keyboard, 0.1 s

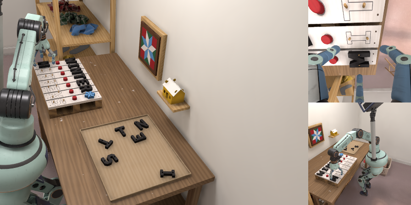R -594 955 1682, -2 100 3, -100 -2 9, 107, tips 0 -61 147, 54 31 146, -53 31 146. Base. Camera 1077, 6 58 81, 100 -9 0

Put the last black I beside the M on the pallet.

> x1
